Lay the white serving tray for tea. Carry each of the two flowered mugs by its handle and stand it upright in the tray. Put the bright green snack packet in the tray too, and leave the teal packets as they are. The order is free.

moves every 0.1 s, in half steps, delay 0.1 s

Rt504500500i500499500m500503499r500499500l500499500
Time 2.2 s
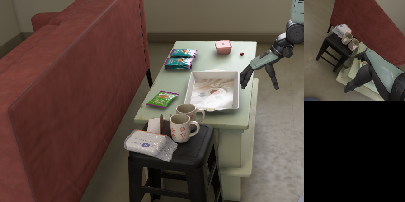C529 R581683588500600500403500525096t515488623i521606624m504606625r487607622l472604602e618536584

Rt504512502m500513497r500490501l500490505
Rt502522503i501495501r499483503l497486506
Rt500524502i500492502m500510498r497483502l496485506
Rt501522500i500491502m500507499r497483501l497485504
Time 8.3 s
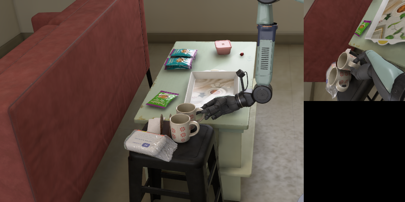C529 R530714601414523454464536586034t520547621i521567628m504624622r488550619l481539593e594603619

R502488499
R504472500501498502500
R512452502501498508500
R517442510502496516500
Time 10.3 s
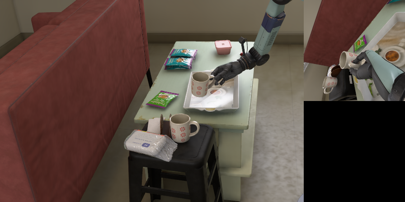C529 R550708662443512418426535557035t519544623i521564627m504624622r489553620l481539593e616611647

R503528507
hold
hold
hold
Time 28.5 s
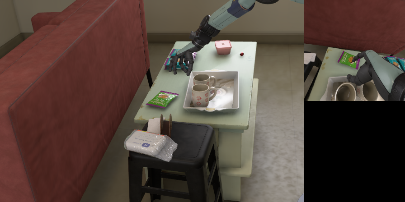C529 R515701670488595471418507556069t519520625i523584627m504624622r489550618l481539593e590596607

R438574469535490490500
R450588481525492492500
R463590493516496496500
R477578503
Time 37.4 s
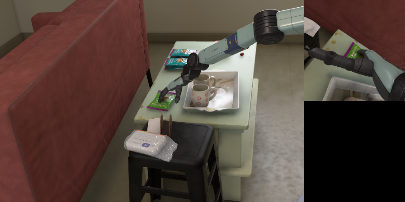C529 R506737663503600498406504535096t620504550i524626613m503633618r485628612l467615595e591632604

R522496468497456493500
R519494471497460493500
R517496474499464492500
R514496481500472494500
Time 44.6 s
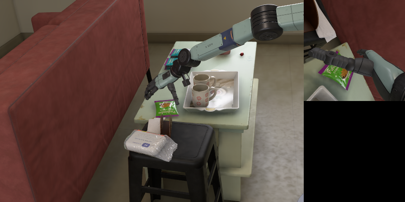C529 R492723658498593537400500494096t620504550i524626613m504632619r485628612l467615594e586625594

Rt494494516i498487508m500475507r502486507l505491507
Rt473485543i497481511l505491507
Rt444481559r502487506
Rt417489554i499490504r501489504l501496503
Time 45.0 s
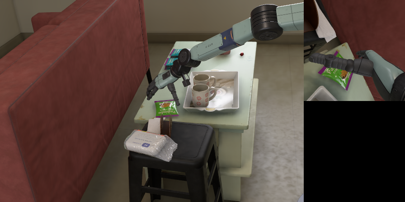C529 R492723658498593537400500494096t613497568i522616620m504613625r487617618l470608599e586625594

Rt420498532m500498500l501499501
Ri500498501
hold
hold
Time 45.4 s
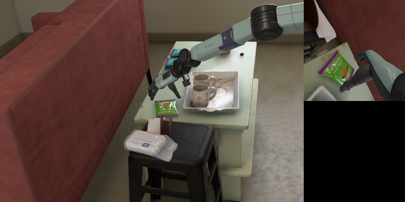C529 R493723658498593537400500494096t521486623i521606624m504606625r488607622l471604602e586625594

hold
R501518502502500499500
R501536504504500500500
R503552503
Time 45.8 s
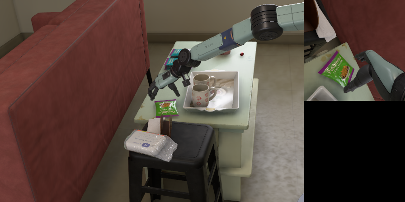C529 R492723658498593537400500494096t515487623i521606624m504606625r488607622l472605602e586625594

R501550504505500502500
R500546500
R501540502
R501536502
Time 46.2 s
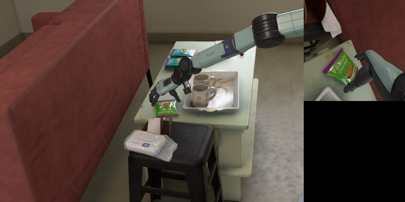C529 R493731659498592540400500494096t515487623i521606624m504606625r488607622l472605602e589634596

R501532502
R499522498
hold
hold
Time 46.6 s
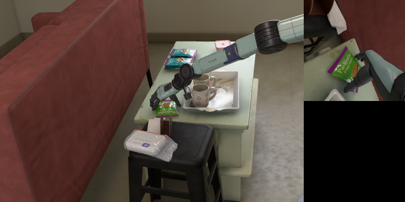C529 R493737659497592540400500494096t515487623i521606624m504606625r488607622l472605602e592641598

hold
Rt500511502i500495501m500494500r500494500l500496502
Rt500517502i500488501m500488500r500488500l501491505
Ri500486501m500488500r500489500
Rt500511500i500489500m500488500r500489500
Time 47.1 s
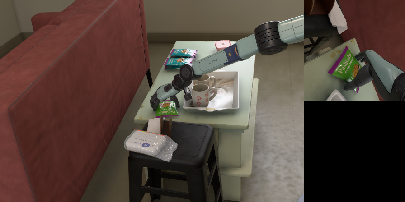C529 R493738659497592540400500494088t515497625i521599626m504600625r488601622l472601604e592642599

Rt500509500i500489500m500488500r500488500l500492503
Rt500511500i500489500m500488500r500489500l500491503
Rt500506500i500494500m500492500l500492502
R500502500t500504500i500499500m500500499r500496500l500493501
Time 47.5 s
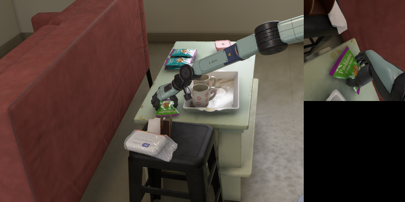C529 R493738659497592540400500494066t515507625i521587626m504588625r488587622l472592608e592642599

Rt501509500i500497500m500499500r500496500l500494500
Rt501512499i500495500
R500498500m500497500
R501482502502500499500t500510498i500493499m500495499r500497500l500497500
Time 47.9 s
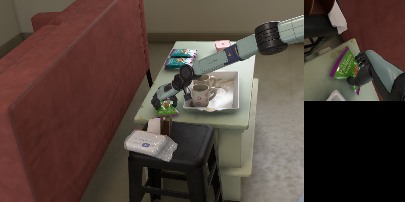C529 R493738659497591540400500494054t515514625i521583626m504584625r488581622l473582609e592642599

R500462500t500509498i500492499m500494499r500495500l500496500
R502434499502498499500t500509499m500494500r500495500l500496500e467412472
R505418496i500495500m500495500r500495500l500496500e467392472
R507404495t500502500r500496500l500496500e469380471
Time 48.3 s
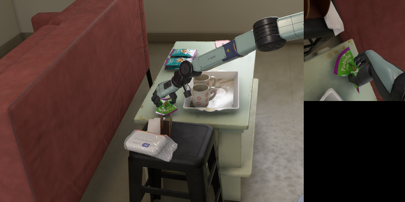C529 R493732659497591541400500494040t516523623i521577625m504579625r488576622l472578609e589635596

R508398493m500497500r500496500l500496500e477384470
R510398494t500499500m500497500r500496500l500496500e484392472
R509404494t500499500e491404473
R507422495
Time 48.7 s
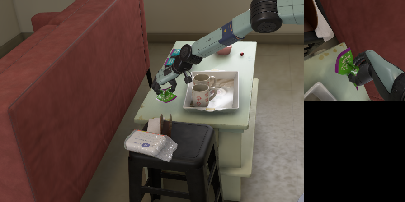C529 R494715658497591541400500493037t516523624i521575625m504576625r488571622l472573609e584615591

R506442498t500499500i500499500
R504466499
hold
hold
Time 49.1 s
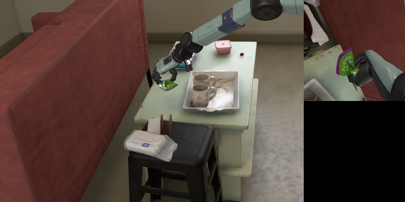C529 R495704658497591541400500493039t515520624i521575625m504575625r488570622l472572609e584604588

hold
hold
hold
Ri501500500
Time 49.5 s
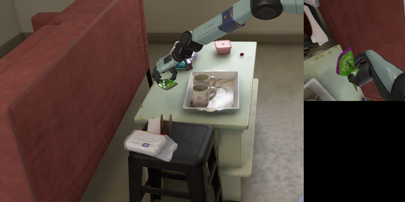C529 R495703658497591541400500493039t515520624i521575625m504575625r488570622l472572609e584604588

Rt500500501
hold
Ri500499500
hold
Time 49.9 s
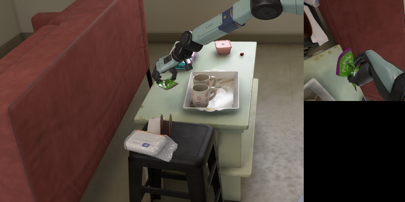C529 R495703658497591541400500493041t515519625i522575625m504575625r488570622l472572609e584604588

hold
Rl500499500
hold
Rt500502499
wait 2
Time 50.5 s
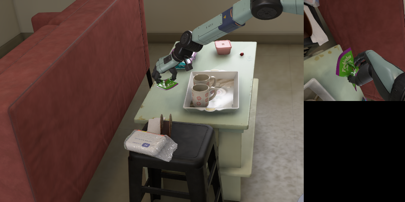C529 R495703658497591541400500493041t515519625i521575625m504575625r488570622l472571609e584604588

hold
hold
hold
hold
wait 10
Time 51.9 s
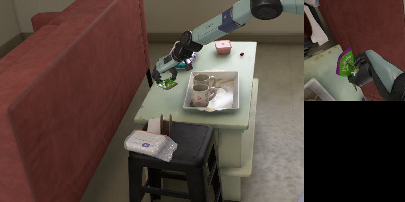C529 R495703658497591541400500493040t515519624i521575625m504575625r488570622l472571609e584604588

hold
hold
hold
hold
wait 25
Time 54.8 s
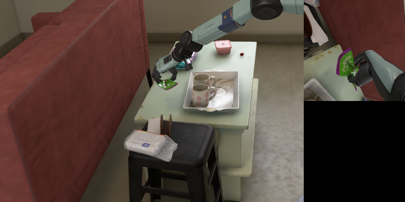C529 R495703658497591541400500493040t515519624i521575625m504575625r488570622l472571609e584604588

hold
hold
hold
hold
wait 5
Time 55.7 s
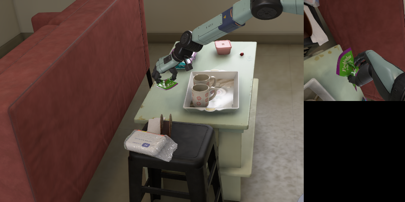C529 R495703658497591541400500493040t515519624i521575625m504575625r488570622l472571609e584604588

hold
hold
hold
hold
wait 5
